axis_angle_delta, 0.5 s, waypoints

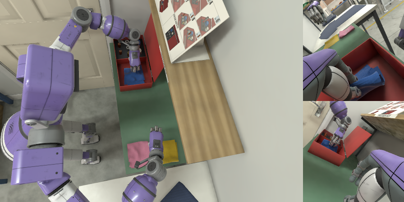R 494 -94 172, 9 37 -93, 22 90 38, 29, tips 15 25 124, 21 69 125, 4 69 125, -13 69 122. L 445 359 72, 0 -10 -99, -2 99 -10, 0, tips 15 -37 125, 22 -50 126, 8 -50 125, -12 -47 122. Base. Camera 364 -247 1113, 15 34 -93, 98 -15 11

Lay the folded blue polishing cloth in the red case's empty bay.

right gripper: 2.9; index: 0.0 0.0 0.0; middle: -0.1 0.1 0.0; ring: 0.0 0.0 0.0
left position: -0.1 1.1 -1.2; rotation: 1.00 -0.08 0.00 1.6; thumb: 0.5 -4.1 -2.3; index: -0.4 2.5 -1.3; middle: -0.3 1.2 -0.7; ring: 0.0 0.0 0.0
